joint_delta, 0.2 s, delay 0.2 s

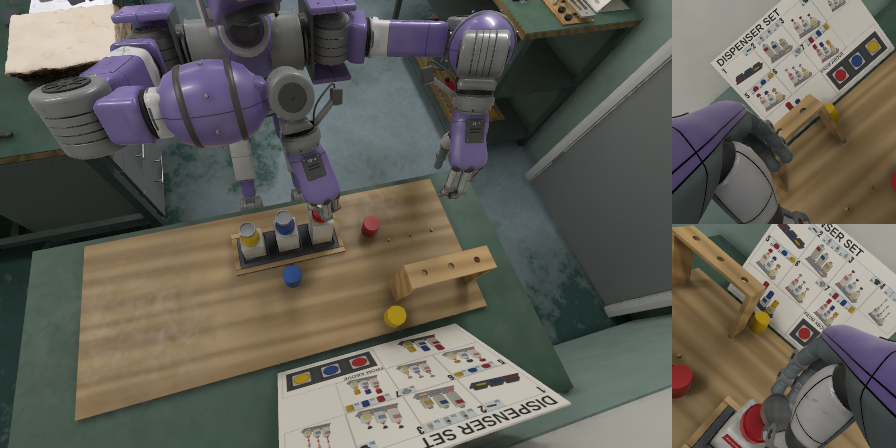R joints 146 15 -89 106 83 -84 83, 467 78 205, -9 2 -100, 98 18 -9, 25, tips 16 25 124, 24 66 125, 6 65 125, -10 43 55. L joints 132 77 -69 112 88 -84 25, 487 322 239, 0 0 -100, -98 17 0, 50, tips 15 -14 124, 24 -79 125, 6 -79 126, -10 -41 66. Torso joints 345. Base. Camera 767 -14 766, -39 17 -90, 26 96 7

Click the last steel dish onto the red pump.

R489501493509487505509485t502520495i498489496m500492497r500500500 Lt500500500i500500500m500500500r500500500 B500500500
